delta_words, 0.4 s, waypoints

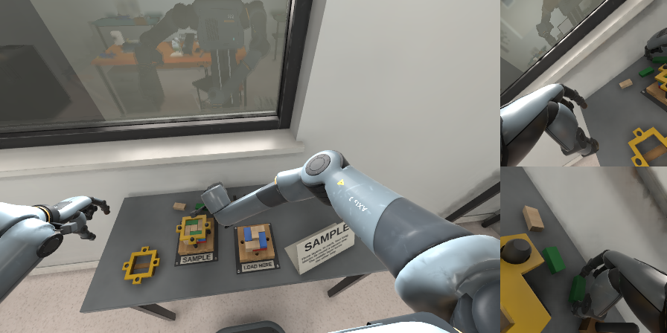R -128 694 455, 18 98 10, -37 -3 93, 28, tips 15 15 123, 26 74 125, 6 44 68, -13 40 60. L -445 518 268, 1 100 0, 12 0 -99, 41, tips 17 -7 123, 27 -85 125, 6 -44 74, -13 -40 67. Base. Camera 1517, 0 72 69, 100 0 0

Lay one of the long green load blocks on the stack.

R right 12 up 52 near 12 ccw 8 close 15t504513499i499486497m500500496r500501497 L right 0 close 1t500500500i499500500m500500500r500500499 B500500500
